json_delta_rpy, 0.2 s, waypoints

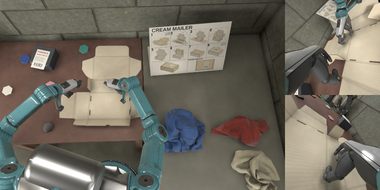R 577 -38 14, 0 0 -100, 42 91 0, 30, tips 18 17 108, 15 82 111, 6 44 74. L 530 159 96, 8 -3 -100, -79 60 -8, 17, tips 17 -24 106, 17 -69 107, 6 -43 74. Base. Camera 96 -231 1384, 32 3 -95, 7 -100 0

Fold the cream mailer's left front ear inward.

{"right": {"position": {"x": -17.4, "y": 9.9, "z": 1.0}, "rotation": {"roll": 0.5, "pitch": 2.0, "yaw": 6.0}, "grip": 0.28, "thumb": {"thumb_x": -2.0, "thumb_y": 1.0, "thumb_z": -1.0}, "index": {"index_x": 1.0, "index_y": -6.0, "index_z": -3.0}, "middle": {"middle_x": 0.0, "middle_y": 0.0, "middle_z": 0.1}}, "left": {"position": {"x": -48.4, "y": 24.0, "z": 1.0}, "rotation": {"roll": 1.8, "pitch": 1.7, "yaw": -6.5}, "grip": 0.16, "thumb": {"thumb_x": 0.0, "thumb_y": -1.0, "thumb_z": 0.0}, "index": {"index_x": 0.0, "index_y": 2.0, "index_z": 0.0}, "middle": {"middle_x": 0.0, "middle_y": 0.0, "middle_z": 1.2}}, "base": {"forward": 0.0, "left": -0.2, "turn_left": 0.0}}
